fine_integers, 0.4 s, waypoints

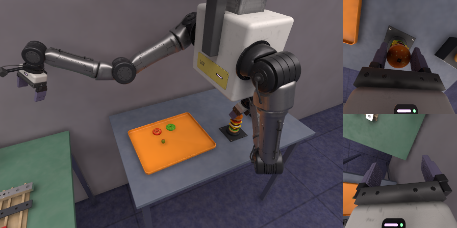R 768 -290 389, 44 -8 -89, 51 -80 33, 94. L -151 -38 139, 10 -39 -92, -97 -23 0, 56. Base. Camera 525 584 846, -32 -70 -64, -91 41 0
76751,-28969,38869,27196,8802,6011,9400,-15076,-3807,13946,22364,-17671,4750,5640,0,0,0

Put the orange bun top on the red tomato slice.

76771,-28973,38889,27195,8802,6014,9400,-14983,-3844,12403,22364,-17671,4778,4697,-11,-1,1
